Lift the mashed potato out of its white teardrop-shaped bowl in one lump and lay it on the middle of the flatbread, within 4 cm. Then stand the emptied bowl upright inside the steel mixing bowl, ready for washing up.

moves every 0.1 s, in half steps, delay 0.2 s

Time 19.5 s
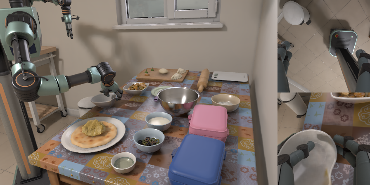C523 R456613519499577563596518480039t500472645i512527646m488528646e388564443 L371545654500600500536500407126t500575645i512426647m488426647e296472675

hold
hold
Rt500510500i500492500m500490500
Rt500516499i500491501
Rt500524491i500491501m500501500
R497498499t500524490i500490500m500491500
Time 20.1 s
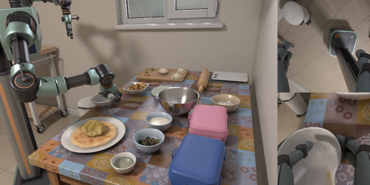C523 R455614519499578563596518480036t500474646i512526647m488528647e386565443 L371545654500600500536500407126t500575645i512426647m488426647e296472675

Rt500521489i500491499m500489499
Rt500516492i500488498m500492500
Rt500515492i500488498m500494499
Rt500513493i500488497
Rt500513494i500486496
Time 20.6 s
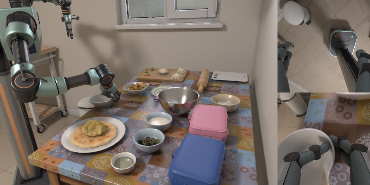C523 R455615519499578563596518480000t500503634i512515647m488519647e386565443 L371545654500600500536500407126t500575645i512426647m488426647e296472675

Rt500512495i500485494m500495497
Rt500513494m500493496
Rt500514492i500484494
R500498500m500488496
R500488500
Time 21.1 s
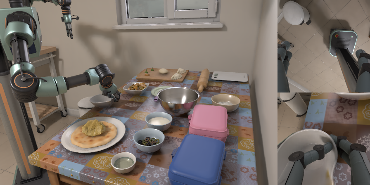C523 R454614519499577563596518480000t500508636i512517649m488523647e386565443 L371545654500600500536500407126t500575645i512426647m488426647e296471675

R500476500
R498468501
R498460501
R497446499
R499438498
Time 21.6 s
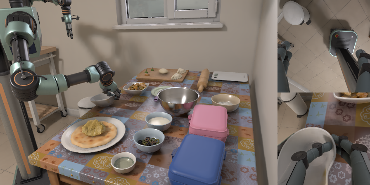C523 R455611519499577563596518480000t500508638i512520650m488524647e387562441 L371545654500600500536500407126t500575645i512426647m488426647e296471675

R497438499
R497446499
R497458499
R498470501500500500500
R497484499
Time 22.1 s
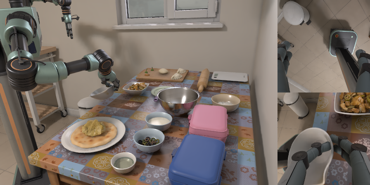C523 R455597519499578563596517480000t500507639i512519649m488525647e392548433 L371545654500600500536500407126t500575645i512426647m488426647e296472675

hold
hold
hold
R510490493500506500500
R524482489500510500500
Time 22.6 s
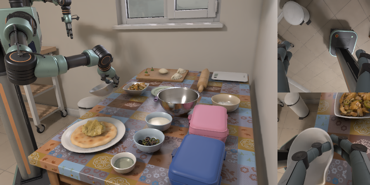C523 R455593519499578563596517480000t500507639i512519649m488526647e394543432 L371545654500600500536500407126t500575645i512426647m488426647e296472675

R543472481497516499500
R558466475499522498500
R571458469499528498500
R578454466499530498500
R582454464499532498500
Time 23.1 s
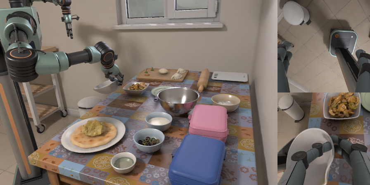C523 R464589515507578562594516469000t500507638i512519649m488526648e396540431 L371545654500600500536500407126t500575645i512426647m488426647e296472675

R582460464499532498500
R585466464496532498500
R587470465496532498500
R587478465499532498500
R589482464499534498500
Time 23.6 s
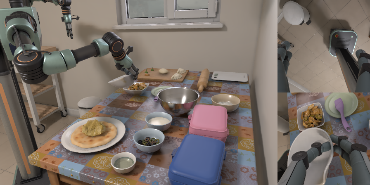C523 R486579506525579556581515444000t500507639i512519649m488526647e402545437 L371545654500600500536500407126t500575645i512426647m488426647e296472675

R589488464498532497500
R591492462498532497500
R591496462498532497500
R591496462496532498500
R592496461496532498500
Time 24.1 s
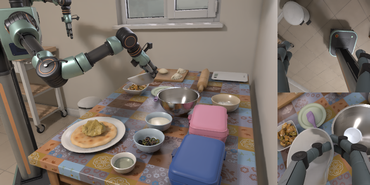C523 R511575496541579546562513423000t500507639i512519649m488526648e413555451 L371545654500600500536500407126t500575645i512426647m488426647e296472675

R591496462498532497500
R586496463498530497500
R577496467498528497500
R564494473496524498500
R550494478496520498500
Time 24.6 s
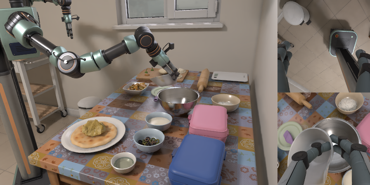C523 R535576486552579532539511409000t500507639i512519649m488526647e428552468 L371545654500600500536500407126t500575645i512426647m488426647e295472675

R535494484498514497500
R523496487498508497500
R510496493499504498500
hold
hold
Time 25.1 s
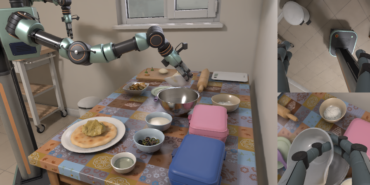C523 R548576481558579522525509404000t500507639i512519649m488526647e436543477 L371545654500600500536500407126t500575645i512426647m488426647e295472675

hold
hold
hold
R496494501
R496492501
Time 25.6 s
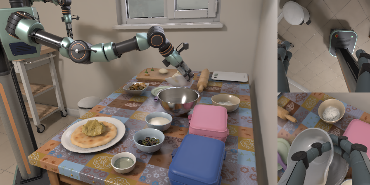C523 R549576481558579521524509403000t500507639i512519649m488526647e436542477 L371545654500600500536500407126t500575645i512426647m488426647e295472675

hold
hold
hold
R494512499
R494532499497500499500
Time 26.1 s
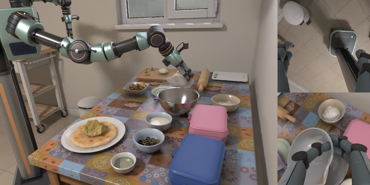C523 R549575481558579521524509403000t500507639i512519649m488526647e436542477 L371545654500600500536500407126t500575645i512426647m488426647e295472675

R493558500494500499500
R492574503493500497500
R491580501493500497500
R493580500493500497500
R494564499492500498500
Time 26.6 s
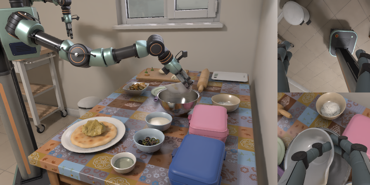C523 R548586481559579519524505403000t500508638i512519649m488526648e434547478 L371545654500600500536500407126t500575645i512426647m488426647e295472675

R494554502492500498500
R496538501489500495500
R496534501488500496500
R495528503486500497500
R497524502489500498500
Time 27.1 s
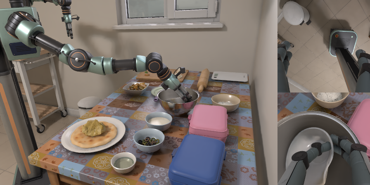C523 R547604480561578513524497403000t500507639i512519649m488525647e432553481 L371545654500600500536500407126t500575645i512426647m488426647e295472675

R496522501492500498500
R497522499493500497500
R497522499494500499500
R497520499
R497510499
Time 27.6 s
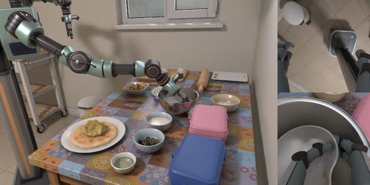C523 R547611481563578506524487404000t500509637i512522650m488523647e432555483 L371545654500600500536500407126t500575645i512426647m488426647e296472675

hold
hold
hold
Rt500479512i500503500m500503500
Rt500475513i500505500m500505500
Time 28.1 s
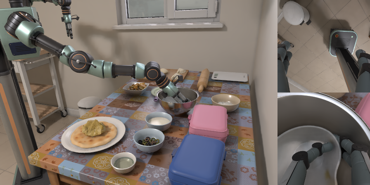C523 R547613481563578504524486404000t500509636i512522650m488524647e432555484 L371545654500600500536500407126t500575645i512426647m488426647e296472675

Rt500482508i500507498m500507499
R499502498500500500500t500488502i500505498m500508500
Rt500489500i500500498m500509500
Rt500489502i500498500m500508502
R498498497500500500500t500492502m500506502
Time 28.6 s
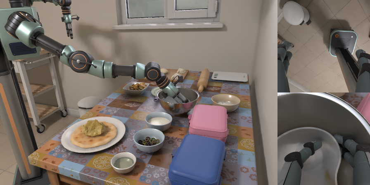C523 R547614481563578504524485404024t500486648i512528648m488526646e432555485 L371545654500600500536500407126t500575645i512426647m488426647e296472675

Ri500497501m500501503
Ri500495500m500498502
Ri500494499m500496502
Ri500494499m500496501
Ri500495498m500497500
